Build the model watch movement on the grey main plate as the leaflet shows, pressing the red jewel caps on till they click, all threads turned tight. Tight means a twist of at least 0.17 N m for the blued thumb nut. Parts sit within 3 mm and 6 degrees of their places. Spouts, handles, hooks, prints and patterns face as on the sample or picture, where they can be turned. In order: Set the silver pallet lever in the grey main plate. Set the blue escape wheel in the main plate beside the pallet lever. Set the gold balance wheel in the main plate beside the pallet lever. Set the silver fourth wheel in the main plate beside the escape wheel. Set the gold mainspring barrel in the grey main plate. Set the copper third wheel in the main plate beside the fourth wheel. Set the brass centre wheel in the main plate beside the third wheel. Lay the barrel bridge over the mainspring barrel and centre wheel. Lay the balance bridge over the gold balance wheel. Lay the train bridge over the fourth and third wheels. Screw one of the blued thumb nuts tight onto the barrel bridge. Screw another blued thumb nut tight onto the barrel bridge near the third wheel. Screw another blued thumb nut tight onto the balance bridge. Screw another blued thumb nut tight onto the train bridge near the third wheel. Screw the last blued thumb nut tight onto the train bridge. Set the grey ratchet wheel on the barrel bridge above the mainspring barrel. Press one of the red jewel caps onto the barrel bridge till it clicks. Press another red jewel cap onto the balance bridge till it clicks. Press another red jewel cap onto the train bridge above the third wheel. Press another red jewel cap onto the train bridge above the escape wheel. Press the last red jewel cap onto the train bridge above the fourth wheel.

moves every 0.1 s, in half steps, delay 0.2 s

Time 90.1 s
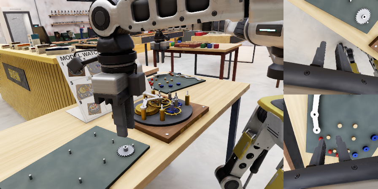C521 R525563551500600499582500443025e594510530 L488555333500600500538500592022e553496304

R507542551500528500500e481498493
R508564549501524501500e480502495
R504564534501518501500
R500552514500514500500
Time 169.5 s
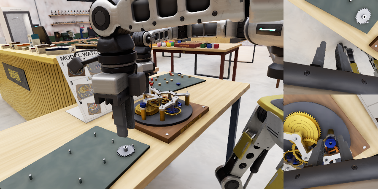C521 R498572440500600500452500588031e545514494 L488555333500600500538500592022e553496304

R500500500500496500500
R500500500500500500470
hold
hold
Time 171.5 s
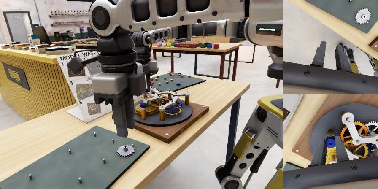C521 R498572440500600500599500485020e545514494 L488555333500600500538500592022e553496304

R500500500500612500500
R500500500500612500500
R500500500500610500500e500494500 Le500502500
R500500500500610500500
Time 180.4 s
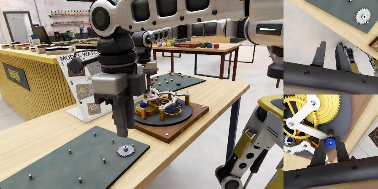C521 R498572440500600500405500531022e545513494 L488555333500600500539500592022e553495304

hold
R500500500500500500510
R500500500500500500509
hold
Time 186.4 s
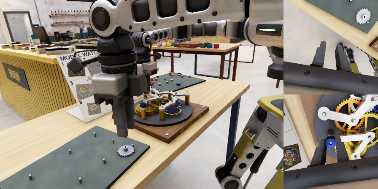C521 R497572440500600500555500417021e545514494 L488555333500600500538500592022e553496304

R500500500500612500500
R501500499500612500500e500494500 Le500500500
R503500500500612500500
R501500499500612500500
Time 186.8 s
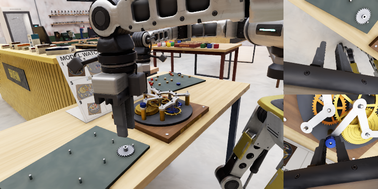C521 R497572440500600500486500401021e545514494 L488555333500600500538500592022e553496304

R501500499500610500500
R501500499500610500500
R501500499500612500500
R501500499500612500500
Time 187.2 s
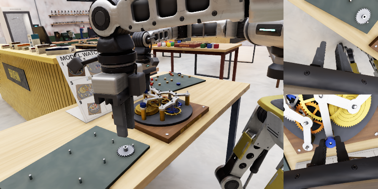C521 R498572440500600500418500443021e545514494 L488555333500600500538500592022e553496304

R501500499500612500500e499496499
R501500499500604500500
R501500499500564500500
R500500500500524500500
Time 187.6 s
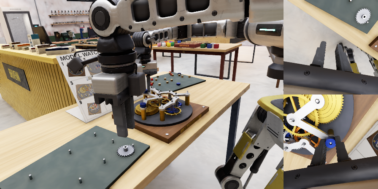C521 R498572440500600500403500523021e545514494 L488555333500600500539500592022e553495304

hold
hold
R500500500500498500510
R500500500500498500509
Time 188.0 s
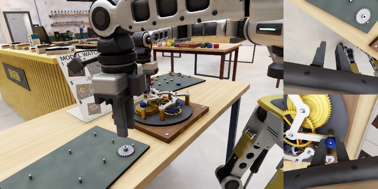C521 R498572440500600500409500541021e545514494 L488555333500600500538500592022e553495304

R500500500500500500500
hold
R500500500500492500500
R500500500500454500500
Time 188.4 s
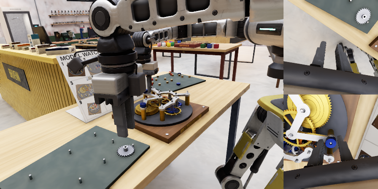C521 R498572440500600500409500541030e545514494 L488555333500600500538500592022e553495304

R500500500500412500500
R500500500500392500500
R500500500500390500500
R500500500500390500500
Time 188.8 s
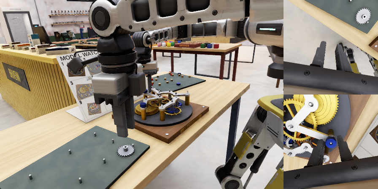C521 R498572440500600500401500488030e545514494 L488555333500600500538500592022e553495304

R500500500500388500500
R500500500500388500500
R500500500500388500500
R500500500500388500500e500494500 Le501500501
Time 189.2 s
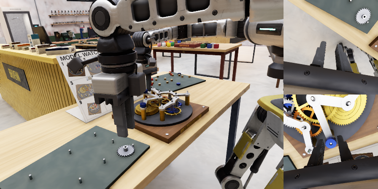C521 R498572440500600500434500425030e545514494 L488555333500600500538500592022e553495304

R500500500500388500500
R500498500500390500500
R500498500500390500500
R500500500500388500500
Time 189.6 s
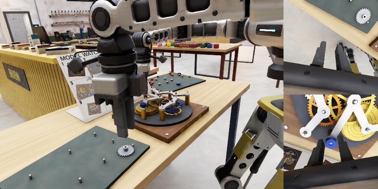C521 R498572440500600500511500401030e545514494 L488555333500600500538500592022e553495304

R500502500500388500500
R500502500500388500500
R500500500500388500500
R500500500500388500500
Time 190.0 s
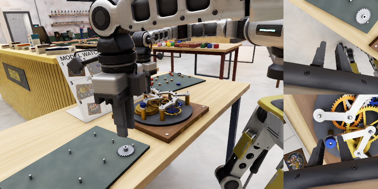C521 R498572440500600500581500441030e545514494 L488555333500600500538500592022e553495304

R500500500500390500500e499496501
R500500500500390500500
R500498500500388500500
R500500500500388500500
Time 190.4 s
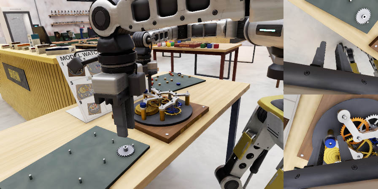C521 R498572440500600500598500520030e545514494 L488555333500600500538500592022e553495304

R500500500500388500500
R500500500500388500500
R500500500500388500500
R500500500501390499500
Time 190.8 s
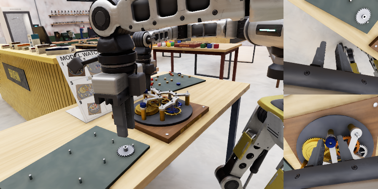C521 R498572440500600500551500586030e545515494 L488555333500600500538500592022e553495304

R500500500501390499500e499494499
R500500500500388500500
R500500500500396500500
R500500500500434500500
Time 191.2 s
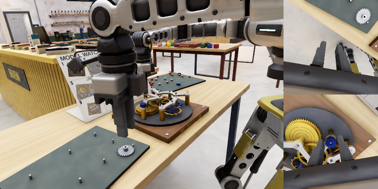C521 R498572440500600500471500596030e545514494 L488555333500600500538500592022e553495304

hold
hold
R500500500500500500470
hold
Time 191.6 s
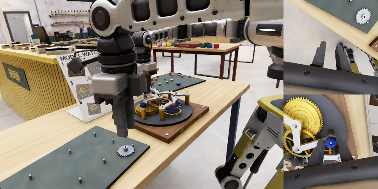C521 R498572440500600500436500577030e545514494 L488555333500600500538500592022e553495304

hold
hold
R500500500500508500500
R500502500500542500500
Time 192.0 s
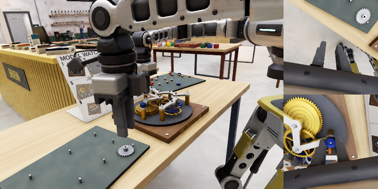C521 R498572440500600500436500577021e545514494 L488555333500600500538500592022e553495304

R500502500500580500500
R500502500500600500500
R500502500500602500500
R500502500500602500500e499496501
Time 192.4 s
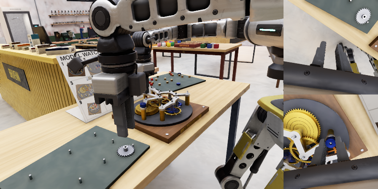C521 R498572440500600500490500600021e545515494 L488555333500600500538500592022e553495304

R500502500500602500500
R500502500500604500500
R500502500500604500500
R500502500500602500500
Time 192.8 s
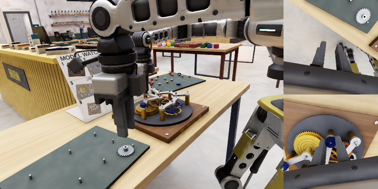C521 R498572440500600500554500584021e545514494 L488555333500600500538500592022e553495304

R500502500500602500500
R500502500500602500500
R500502500500602500500
R500502500500602500500e500494503
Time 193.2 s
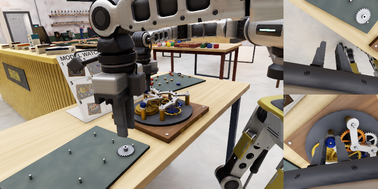C521 R498572440500600500597500524021e545515494 L488555333500600500538500592022e553495304

R500502500500604500500
R500502500500604500500
R500502500500602500500
R500502500500602500500
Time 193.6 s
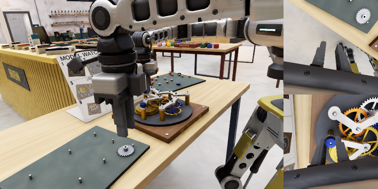C521 R498572440500600500581500441021e545514494 L488555333500600500538500592022e553495304

R500502500500602500500
R500502500500602500500
R500502500500604500500
R500500500500604500500
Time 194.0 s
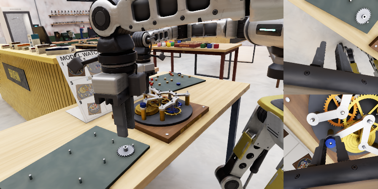C521 R498572440500600500518500402021e545514494 L488555333500600500538500592022e553495304

R500500500500604500500e499494499
R500500500500604500500
R500500500500598500500
R500500500500564500500
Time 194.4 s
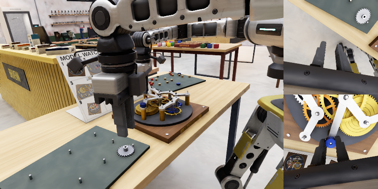C521 R498572440500600500446500416023e545514494 L488555333500600500538500592022e553495304

hold
hold
hold
R500500500500538500500
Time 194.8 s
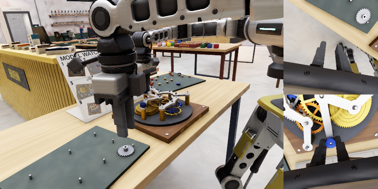C521 R498572440500600500432500427022e545514494 L488555333500600500538500592022e553495304

R500500500500574500500
R500500500500586500500
R500500500500582500500
R500500500500554500500
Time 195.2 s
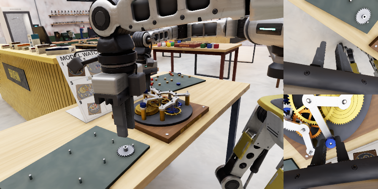C521 R498572440500600500408500461022e545514494 L488555333500600500538500592022e553495304

R500500500500522500500
hold
hold
R500500500500500500510
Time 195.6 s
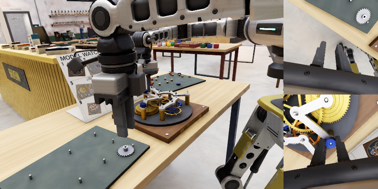C521 R498572440500600500401500484022e545514494 L488555333500600500538500592022e553495304

R500500500500500500509
hold
hold
hold
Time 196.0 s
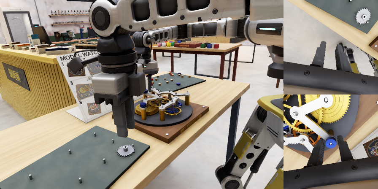C521 R498572440500600500401500484031e545514494 L488555333500600500538500592022e553495304

hold
R501478501
R503456506e503474506 Le501500501
R512454517500494500500
R521466531500486500500
R532482550500478500500
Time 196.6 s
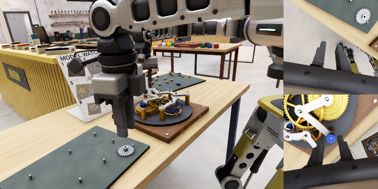C521 R499565442500600500402500481031e546511496 L488555333500600500538500592022e553495304

R545496565501470499500
R553500575501466499500
R556500581500464500500
R557500582499464499500
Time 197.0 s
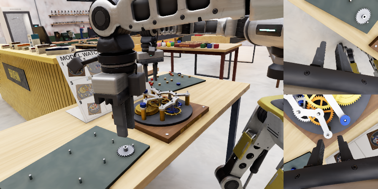C521 R508563455500600500407500463031e556510508 L488555333500600500538500592022e553495304

R557500582499464499500
R557500582501464499500
R556500584501464499500
R556500584500464500500
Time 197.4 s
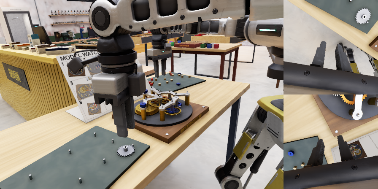C521 R520563472500600500421500439031e573512522 L488555333500600500538500592022e553495304

R557500582500462500500
R557500582501462499500
R554502579501464499500
R547504570500464500500
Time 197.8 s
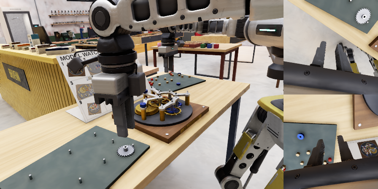C521 R533563490500600500441500419031e593513530 L488555333500600500538500592022e553495304

R541506558500464500500
R534516549501468499500
R529532542501470499500
R523558536500470500500
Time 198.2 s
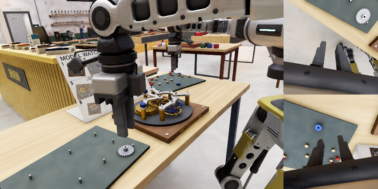C521 R543566505500600500466500406031e608514532 L488555333500600500538500592022e553495304

R518578528500472500500
R510574515500478500500
R504554504500484500500
R500528500
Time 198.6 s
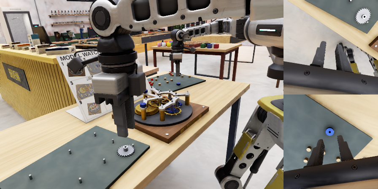C521 R546579510500600500483500402031e614514532 L488555333500600500538500592022e553495304

R500508500500496500500
R500500500
hold
R500502500
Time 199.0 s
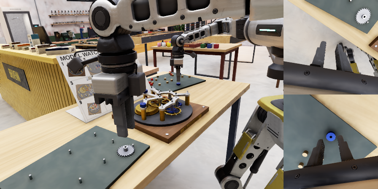C521 R546583510500600500487500401031e613514532 L488555333500600500538500592022e553495304

R501518499
R503534497
R503534497
R500524500
R501514501
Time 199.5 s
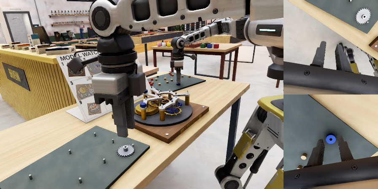C521 R547588509500600500487500401031e612514532 L488555333500600500538500592022e553495304

hold
hold
R500498500500500500470
hold
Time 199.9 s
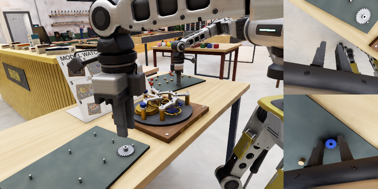C521 R547590510500600500487500401031e612514532 L488555333500600500538500592022e553495304

R500500500
hold
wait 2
R500476500
R499448499e513502501
